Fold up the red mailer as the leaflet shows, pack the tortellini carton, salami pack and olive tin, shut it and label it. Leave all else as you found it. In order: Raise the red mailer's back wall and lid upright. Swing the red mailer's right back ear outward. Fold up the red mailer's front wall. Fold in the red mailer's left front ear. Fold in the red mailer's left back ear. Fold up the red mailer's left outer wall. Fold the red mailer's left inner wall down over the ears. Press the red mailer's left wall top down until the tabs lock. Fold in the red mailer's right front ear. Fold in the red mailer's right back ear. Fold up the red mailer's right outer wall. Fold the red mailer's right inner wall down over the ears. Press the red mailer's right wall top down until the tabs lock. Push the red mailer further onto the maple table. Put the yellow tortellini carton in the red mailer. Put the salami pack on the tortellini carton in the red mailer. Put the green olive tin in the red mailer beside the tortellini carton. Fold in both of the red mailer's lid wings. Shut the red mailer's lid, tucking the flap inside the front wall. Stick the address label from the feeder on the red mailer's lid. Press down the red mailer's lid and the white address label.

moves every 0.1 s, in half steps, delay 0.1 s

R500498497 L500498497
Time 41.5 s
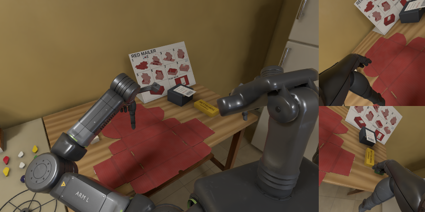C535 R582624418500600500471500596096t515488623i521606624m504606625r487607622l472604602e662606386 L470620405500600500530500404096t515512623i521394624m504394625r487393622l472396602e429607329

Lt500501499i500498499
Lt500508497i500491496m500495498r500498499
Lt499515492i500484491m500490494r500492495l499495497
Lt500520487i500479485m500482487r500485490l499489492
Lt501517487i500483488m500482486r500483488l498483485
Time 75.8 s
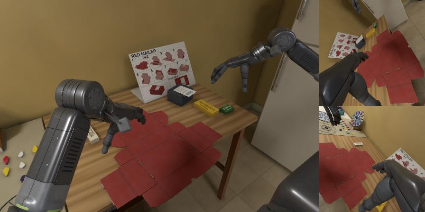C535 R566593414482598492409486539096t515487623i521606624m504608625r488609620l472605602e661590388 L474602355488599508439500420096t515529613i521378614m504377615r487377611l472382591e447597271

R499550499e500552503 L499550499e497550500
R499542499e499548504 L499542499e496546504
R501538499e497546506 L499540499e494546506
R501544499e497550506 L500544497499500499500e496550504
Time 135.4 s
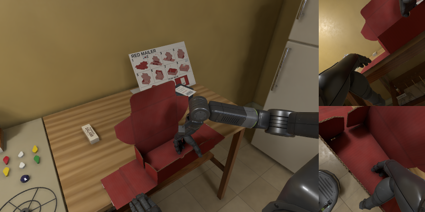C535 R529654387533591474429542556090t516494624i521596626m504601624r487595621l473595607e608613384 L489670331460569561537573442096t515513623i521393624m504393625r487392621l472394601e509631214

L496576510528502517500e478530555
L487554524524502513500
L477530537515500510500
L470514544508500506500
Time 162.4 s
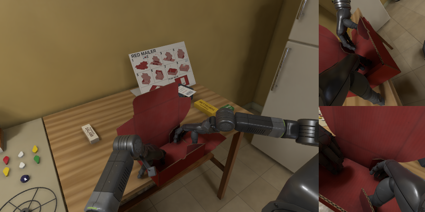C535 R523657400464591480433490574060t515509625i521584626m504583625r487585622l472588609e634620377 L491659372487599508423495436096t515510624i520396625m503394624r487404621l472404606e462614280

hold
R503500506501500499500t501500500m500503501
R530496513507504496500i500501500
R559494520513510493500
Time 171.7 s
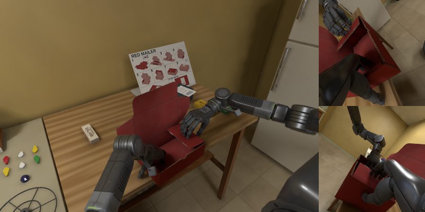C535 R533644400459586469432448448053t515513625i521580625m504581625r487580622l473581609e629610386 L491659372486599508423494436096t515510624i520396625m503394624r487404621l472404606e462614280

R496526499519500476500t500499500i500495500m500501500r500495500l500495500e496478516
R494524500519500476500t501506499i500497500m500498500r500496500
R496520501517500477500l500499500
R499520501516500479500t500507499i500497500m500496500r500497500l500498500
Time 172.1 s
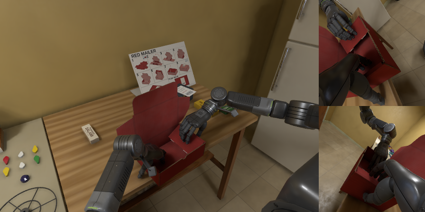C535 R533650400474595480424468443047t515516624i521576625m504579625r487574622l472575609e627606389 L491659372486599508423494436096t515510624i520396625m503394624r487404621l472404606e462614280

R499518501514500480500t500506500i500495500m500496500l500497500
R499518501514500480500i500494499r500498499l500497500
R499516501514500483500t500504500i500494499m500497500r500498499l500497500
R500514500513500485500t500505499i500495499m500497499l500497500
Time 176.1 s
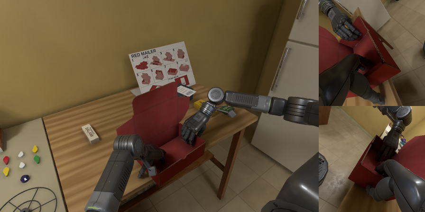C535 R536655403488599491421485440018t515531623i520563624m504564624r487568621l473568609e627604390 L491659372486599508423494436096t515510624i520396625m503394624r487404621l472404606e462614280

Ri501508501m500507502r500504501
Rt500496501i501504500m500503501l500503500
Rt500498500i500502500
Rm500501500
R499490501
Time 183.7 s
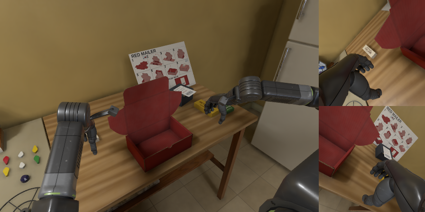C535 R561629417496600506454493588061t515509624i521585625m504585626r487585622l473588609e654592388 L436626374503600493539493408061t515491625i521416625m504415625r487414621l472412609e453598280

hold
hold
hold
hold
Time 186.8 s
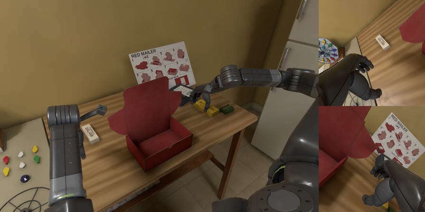C535 R546629436496600505439493579061t515509624i521585625m504585626r487585622l473588609e641592426 L429625368504600494557493418061t515491625i521416625m504415625r487414621l472412609e466598280

R501496499e497508503 Le497508503
Re497512506 Le496512504
Re496516507 L501494499e493514504
Re493520507 Le493518504
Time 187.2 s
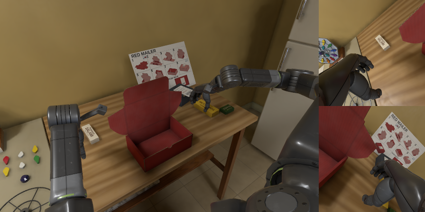C535 R546629436496600505439493579061t515509624i521585625m504585626r487585622l473588609e641595427 L429625368504600494557493418061t515491625i521416625m504415625r487414621l472412609e465601281

R501494499e493522507 Le491522506
Re493524510 L501494499e490524507
Re491528511 Le489526508
Re489530511 Le487526510
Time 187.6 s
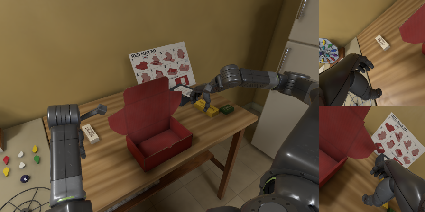C535 R546629436496600505438493579061t515509624i521585625m504585626r487585622l473588609e639600429 L429625368504600494557493418061t515491625i521416625m504415625r487414621l472412609e463606282

Re487530513 Le487526510
Re487530513 Le489528511
Re487528513 Le489526511
Re487528513 Le489524511
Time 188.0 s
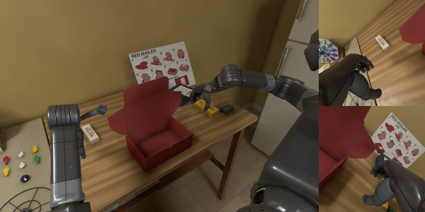C535 R546629436496600505439493579061t515509624i521585625m504585626r487585622l473588609e637605431 L429625368504600494557493418061t515491625i521416625m504415625r487414621l472412609e461610284

R501498499e486528514 Le487524513
Re484528513 L501498499e487526513
Re486524511 Le489522511
R501498499e487520510 L501498499e490518510
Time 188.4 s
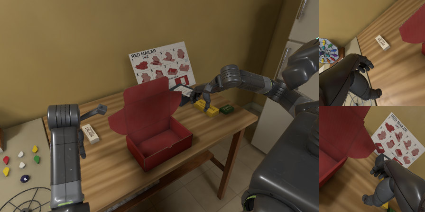C535 R546629436496600505438493579061t515509624i521585625m504585626r487585622l473588609e634612434 L429625368504600494557493418061t515491625i521416625m504415625r487414621l472412609e458617287

R501500499e489516508 Le491514508
Re491512506 L501500499
L501500499
hold
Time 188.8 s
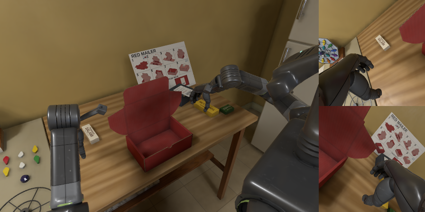C535 R546629436496600505439493579061t515509624i521585625m504585626r487585622l473588609e632615435 L429625368504600494557493418061t515491625i521416625m504415625r487414621l472412609e456619288

hold
hold
hold
R500506492500484500500t500496500i500504500m500504499r500504500l500503500
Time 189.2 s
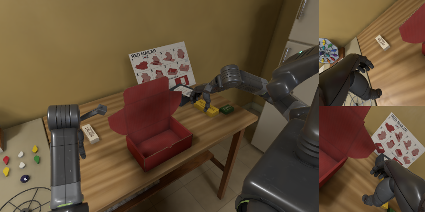C535 R546629436496600505438493579061t515509624i521585625m504585626r487585622l473588609e632615435 L429625368504600494557493418061t515491625i521416625m504415625r487414621l472412609e456619288

R500510483500468500500t500490500i500509500m500509499r500510500l500506499 L501498499
R502510482500462500500m500508500
R502510484500464500500i500505500r500505500l500504498
R503510492500464500500l500503499
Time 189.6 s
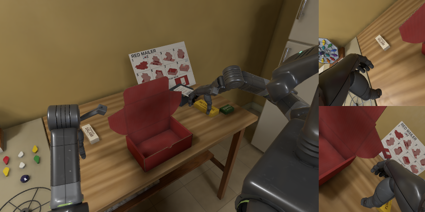C535 R546631433495600504421493561079t515500624i521593625m504594625r487595622l473593608e638616434 L429625368504600494557493418061t515491625i521416625m504415625r487414621l472412609e456619288

R506508500500462500500
R513508510499462501500
R517506520499462501500
R521504530501462501500
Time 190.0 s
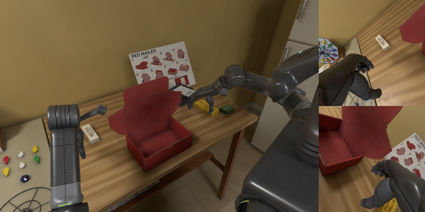C535 R548633435494600502407493536080t515499624i521594625m504594625r487595622l472595607e647615431 L429625368504600494557493418061t515491625i521416625m504415625r487414621l472412609e456619288

R524504538501464501500
R527502547500464500500
R529502553500462500500
R529502553500462500500
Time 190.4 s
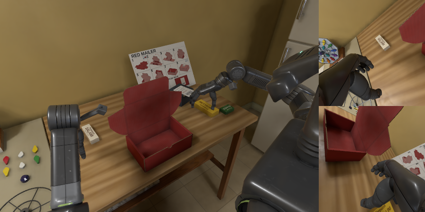C535 R553634444493600500401493509080t515499624i521594625m504594625r487595622l472596607e652614429 L429625368504600494557493418061t515491625i521416625m504415625r487414621l472412609e456619288

R531502554500462500500
R531502554500462500500
R529502553503462500500
R531502554503462500500
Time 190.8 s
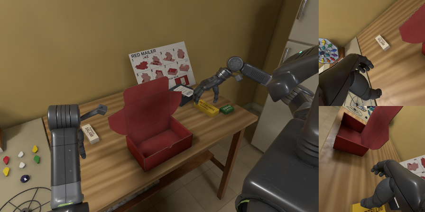C535 R559635456493600498402493481080t515499624i521594625m504594625r487595622l472596607e649615430 L429625368504600494557493418061t515491625i521416625m504415625r487414621l472412609e456619288

R531502554501462499500
R531500554501462499500
R529502553501462499500
R529502553500462500500
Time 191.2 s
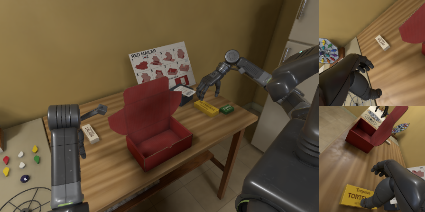C535 R566636468494600497411493455080t515499624i521594625m504594625r487595622l472596607e640615433 L429625368504600494557493418061t515491625i521416625m504415625r487414621l472412609e456619288

R527500550500464500500
R515498530501478499500
R506498509
hold
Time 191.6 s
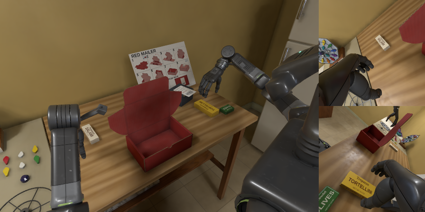C535 R569636475494600495420492440080t515499624i521594625m504594625r487595622l472596607e631613436 L429625368504600494557493418061t515491625i521416625m504415625r487414621l472412609e456619288

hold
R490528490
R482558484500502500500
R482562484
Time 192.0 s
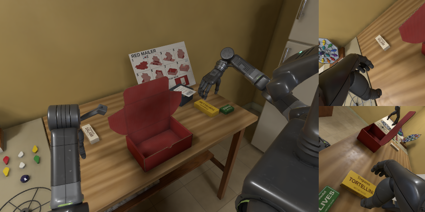C535 R568642474495600495420493441080t515499624i521594625m504594625r487595622l472596607e632616435 L429625368504600494557493418061t515491625i521416625m504415625r487414621l472412609e456619288

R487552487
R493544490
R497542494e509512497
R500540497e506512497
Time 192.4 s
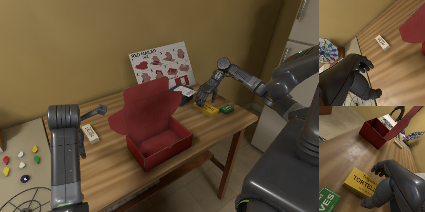C535 R566653472494600495420493441080t515499624i521594625m504594625r487595622l472596607e633620434 L429625368504600494557493418061t515491625i521416625m504415625r487414621l472412609e456619288

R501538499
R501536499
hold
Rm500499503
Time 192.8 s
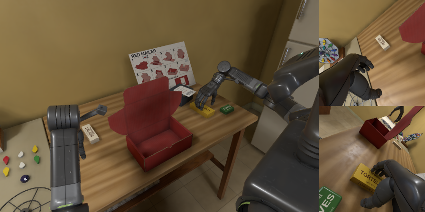C535 R565655472490599495420489441081t515499624i521594625m504595623r487595622l472596607e634622434 L430625367504600494557493418061t515491625i521416625m504415625r487414621l472412609e456619288

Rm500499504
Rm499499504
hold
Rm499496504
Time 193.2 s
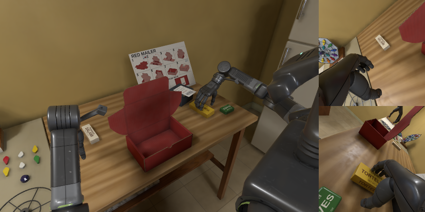C535 R565655472489599494420488441086t515499624i521599625m504601624r487595622l472596607e633622434 L429625367504600494557493418061t515491625i521416625m504415625r487414621l472412609e456619288

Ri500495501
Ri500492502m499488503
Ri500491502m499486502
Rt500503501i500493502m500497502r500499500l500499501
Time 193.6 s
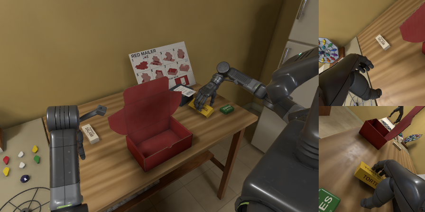C535 R564655471490599494420488441088t515499624i521601624m504603626r487597621l472596607e633622434 L429625367504600494557493418061t515491625i521416625m504415625r487414621l472412609e456619288

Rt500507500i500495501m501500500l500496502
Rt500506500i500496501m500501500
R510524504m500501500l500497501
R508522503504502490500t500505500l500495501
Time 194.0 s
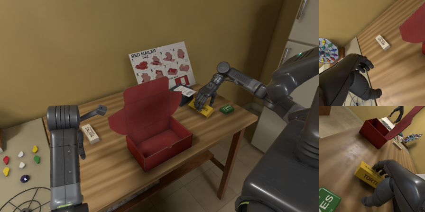C535 R564656472490599494420488441085t515505624i521603624m504606625r487599621l473591609e633622434 L429625368504600494557493418061t515491625i521416625m504415625r487414621l472412609e456619288

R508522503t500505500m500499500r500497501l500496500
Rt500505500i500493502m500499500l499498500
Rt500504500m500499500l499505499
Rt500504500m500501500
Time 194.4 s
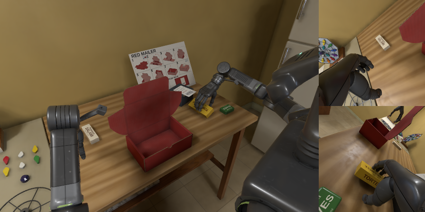C535 R565656472490599495420489441080t515511624i521604623m504607625r487600621l473585610e634622433 L429625368504600494557493418061t515491625i521416625m504415625r487414621l472412609e456619288

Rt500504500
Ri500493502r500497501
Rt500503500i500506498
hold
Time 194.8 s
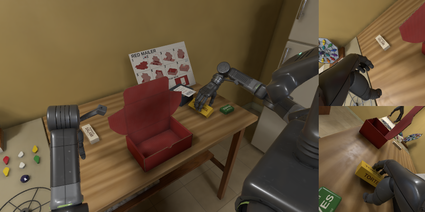C535 R565656472490599495420489441078t515514624i521607623m504609624r487601620l473589609e634622433 L429625368504600494557493418061t515491625i521416625m504415625r487414621l472412609e456619288

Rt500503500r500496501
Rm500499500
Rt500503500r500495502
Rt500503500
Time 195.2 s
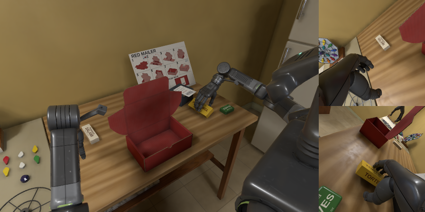C535 R565656472490599495420489441078t515517624i521611621m504610623r488603620l473590609e634622433 L429625368504600494557493418061t515491625i521416625m504415625r487414621l472412609e456619288

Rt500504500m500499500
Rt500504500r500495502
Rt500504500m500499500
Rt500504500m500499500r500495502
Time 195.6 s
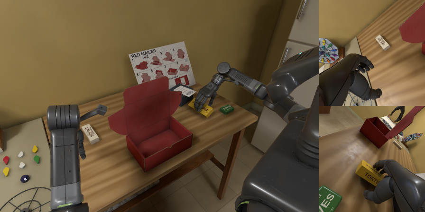C535 R565656472490599496420489441074t515522624i521611621m504611623r488604620l473590609e634622433 L429625368504600494557493418061t515491625i521416625m504415625r487414621l472412609e456619288

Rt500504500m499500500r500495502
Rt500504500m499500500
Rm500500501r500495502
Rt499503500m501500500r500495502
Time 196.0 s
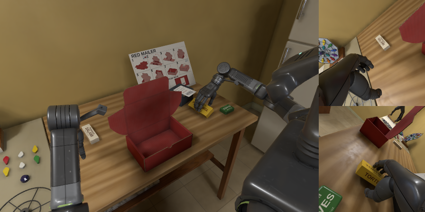C535 R565656472490599496420490441070t516527624i521611621m504612623r488605620l473590609e634622433 L429625368504600494557493418061t515491625i521416625m504415625r487414621l472412609e456619288

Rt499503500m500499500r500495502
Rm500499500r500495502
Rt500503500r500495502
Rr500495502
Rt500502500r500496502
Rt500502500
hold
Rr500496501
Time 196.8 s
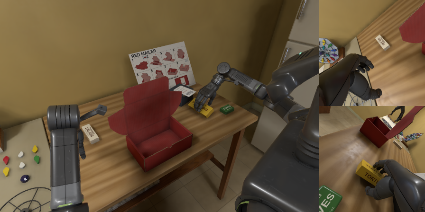C535 R565656472490599496420490441065t515532624i521611621m504612622r488607620l473590609e634622433 L429625368504600494557493418061t515491625i521416625m504415625r487414621l472412609e456619288

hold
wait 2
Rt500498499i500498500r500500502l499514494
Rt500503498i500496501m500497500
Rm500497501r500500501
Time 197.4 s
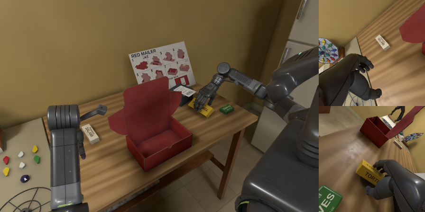C535 R565657472491599496420490441066t515532624i521612620m504614622r487611620l472599605e634623433 L429625368504600494557493418061t515491625i521416625m504415625r487414621l472412609e456619288

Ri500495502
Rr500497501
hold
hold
